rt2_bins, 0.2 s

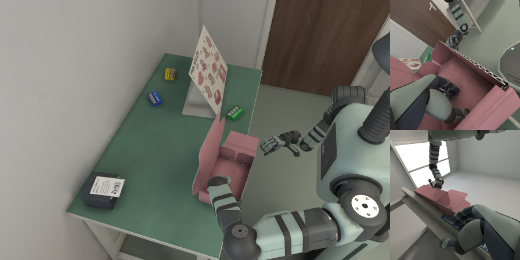R 276 -262 720, 64 66 -38, 27 27 92, 40, tips 12 13 105, 18 66 105, 4 66 106, -10 66 102. L 416 48 797, 1 5 -100, 8 100 6, 40, tips 12 -13 105, 18 -63 106, 3 -68 105, -11 -66 102. Base. Camera 369 614 1830, 19 -62 -76, -96 -28 0

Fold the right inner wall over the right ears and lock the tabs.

0 142 130 125 128 129 127 128 128 128 128 128 128 128 128 128 128 128 128 128 128 128 128 128 128 128 110 128 128 128 128 127 128 128 129 128 128 128 128 128 128 128
